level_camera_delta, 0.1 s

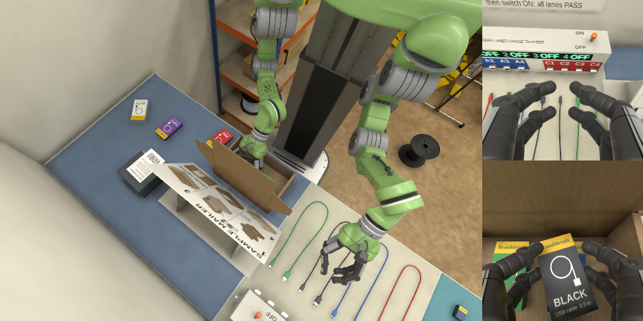R 21 906 362, -37 78 -50, -80 0 60, 45, tips 18 -30 147, 18 31 147, -18 33 147, -18 -33 147. L 250 736 22, -42 72 -56, -80 0 60, 15, tips 18 16 147, 18 -16 146, -18 -16 147, -18 16 147. Base. Camera 1763, 2 91 41, 100 -2 0

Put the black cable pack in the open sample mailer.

R500504501500500500501t500500500i500500500m500468490r500533490 L500500500500500500501t500499499i500499501m500499500r500501500 B500500500
